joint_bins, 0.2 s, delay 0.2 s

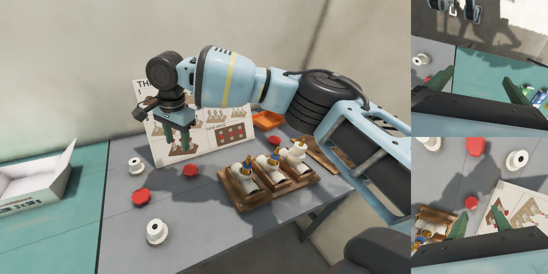R joints 129 19 -88 75 95 -96 113, 593 -94 929, 0 -1 -100, 84 55 0, 53. L joints 140 64 -80 134 -66 102 -106, 349 261 995, 0 0 -100, 0 100 0, 110. Torso joints 334. Base. Camera 217 -31 1246, 73 -29 -62, -37 -93 0

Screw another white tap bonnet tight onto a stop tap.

128 128 128 129 128 128 129 123 128 128 128 128 128 128 128 255 128 132 143 128
